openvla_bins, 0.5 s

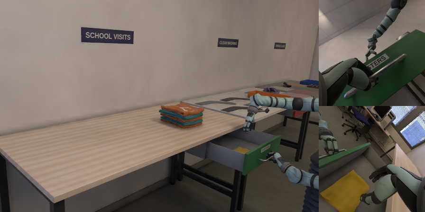R 562 153 1706, -3 96 27, -68 18 -71, 44, tips 13 11 105, 18 68 105, 4 68 105. L 642 305 1598, -42 17 89, 24 97 -7, 0, tips 13 -36 103, 18 -41 105, 4 -33 100. Base. Camera 1336, 5 -97 -24

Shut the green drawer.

133 117 128 126 132 128 156 128 126 128 128 130 128 128 130 128 127 128 129 130 127 128 0 128 128 129 128 129 128 128 128 128 128 128 128
